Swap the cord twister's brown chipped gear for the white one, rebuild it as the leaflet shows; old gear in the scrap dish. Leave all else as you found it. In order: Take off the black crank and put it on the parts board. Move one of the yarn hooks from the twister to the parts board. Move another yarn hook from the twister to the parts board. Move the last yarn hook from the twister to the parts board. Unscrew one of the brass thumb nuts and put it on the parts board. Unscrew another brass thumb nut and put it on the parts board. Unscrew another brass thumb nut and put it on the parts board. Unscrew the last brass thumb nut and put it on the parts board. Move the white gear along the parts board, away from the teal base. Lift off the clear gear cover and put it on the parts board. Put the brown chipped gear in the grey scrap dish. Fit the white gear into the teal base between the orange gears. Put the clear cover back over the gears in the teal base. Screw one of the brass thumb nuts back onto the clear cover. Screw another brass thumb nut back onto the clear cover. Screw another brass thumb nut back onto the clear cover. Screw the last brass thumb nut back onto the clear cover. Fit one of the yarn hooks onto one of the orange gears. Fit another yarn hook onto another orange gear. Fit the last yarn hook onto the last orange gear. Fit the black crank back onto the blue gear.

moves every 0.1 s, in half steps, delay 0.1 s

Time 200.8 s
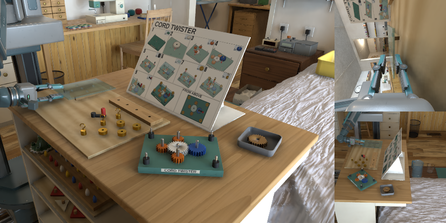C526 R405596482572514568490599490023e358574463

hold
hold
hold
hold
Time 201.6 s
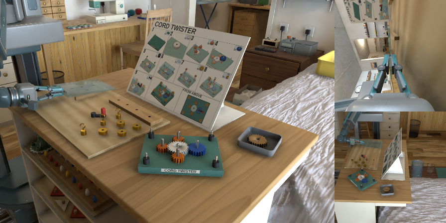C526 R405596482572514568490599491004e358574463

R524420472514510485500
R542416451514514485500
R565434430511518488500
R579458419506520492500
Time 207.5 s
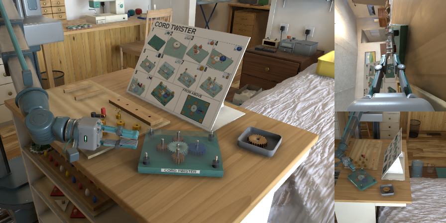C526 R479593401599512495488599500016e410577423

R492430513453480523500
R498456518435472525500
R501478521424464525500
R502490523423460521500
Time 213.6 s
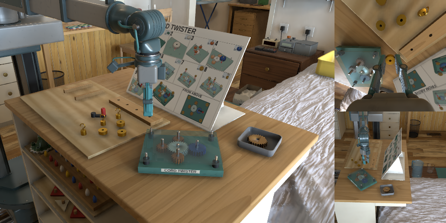C526 R491585428500600500488500599023e469527443

R583498471500374500500
R582498473500374500500
R582498473500372500500
R582498473499372498500
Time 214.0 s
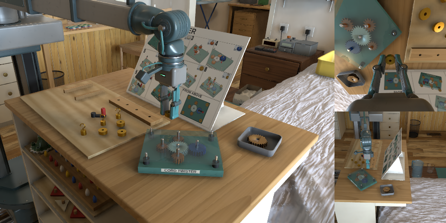C526 R505585422500600500422500562023e483526437

R584496473499372498500
R584496473500372500500
R581496471500374500500
R579498472500378500500
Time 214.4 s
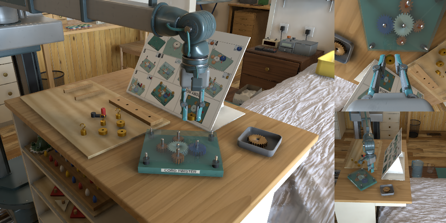C526 R520584418500600500401500488023e498526432

R566498477500396500500
R551498482500420500500
R530498489499452498500
hold
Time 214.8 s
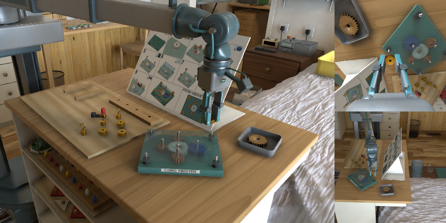C526 R532584413499600500425500434023e510526427

hold
hold
hold
R500518500
R500536500
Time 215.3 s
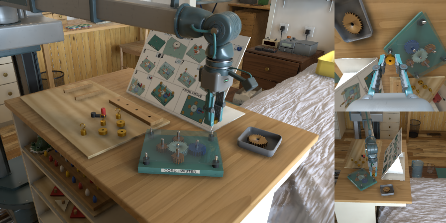C526 R533584413500600500428500430023e511526427

R500544500
R500538500
R498524501
hold
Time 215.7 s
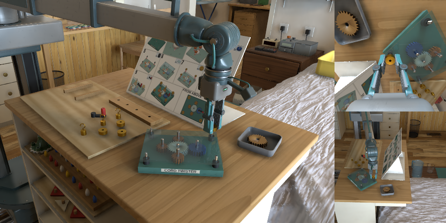C526 R532590413500600500428500430023e511531427

R500502500
hold
hold
R500502500500548500500
R500502500500598500500
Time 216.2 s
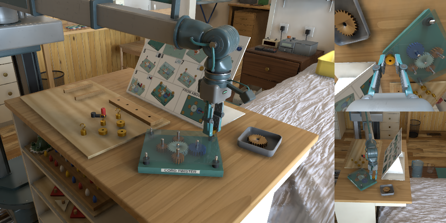C526 R532591413500600500427500431023e511533427

R500502500500634500500
R500502500500644500500
R500502500500646500500
R500502500500646500504
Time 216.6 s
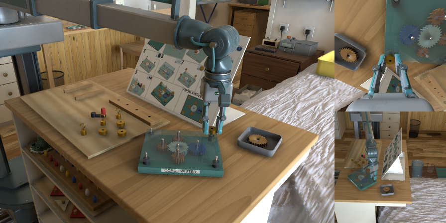C526 R532591413500600500400500503023e511533427

R500502500500646500500
R500502500500646500500
R500502500500646500500
R500502500500646500500
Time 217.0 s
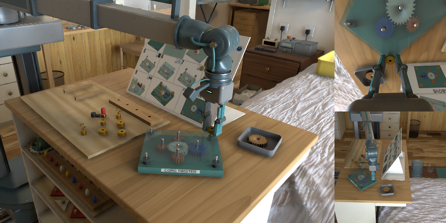C526 R532591413500600500440500580023e511533427

R500502500500646500500
R500502500500646500500
R500502500500646500500
R500502500500644500500
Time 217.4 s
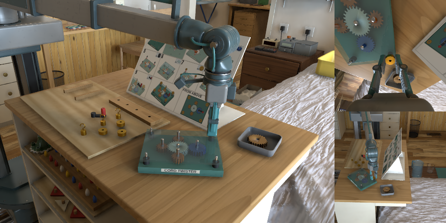C526 R532591413500600500526500597023e512533427

R500502500500644500500
R500502500499646498500
R500502500499646498500
R500502500500646500500
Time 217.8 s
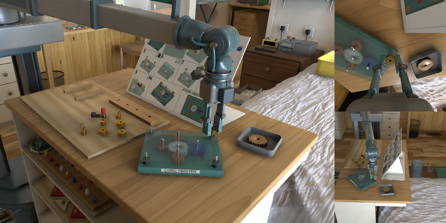C526 R532592413500600500591500541023e512533427

R500502500500646500500
R500502500500646500500
R500502500500646500500
R500502500500646500500
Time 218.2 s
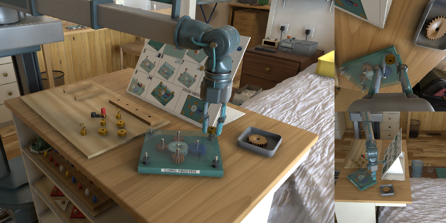C526 R532592413500600500589500454023e512533427

R500502500500646500500
R500502500500630500537
R500502500500546500500
R500502500500452500500
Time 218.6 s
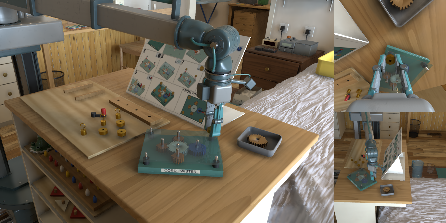C526 R532592413500600500526500403023e512533427

R500502500500386500500
R500498500500360500500
R500498500500354500500
R500500500500354500500
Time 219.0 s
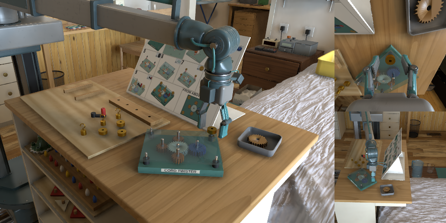C526 R532592413500600500579500439061e512533427

R500500500500354500500
R500500500500354500500
R500500500500354500500
R500500500500356500500
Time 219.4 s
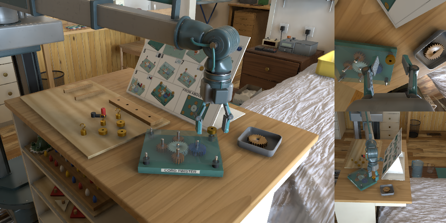C526 R532592413500600500597500524060e512533427

R500500500500356500500
R500500500500354500500
R500500500500354500500
R500500500500354500500
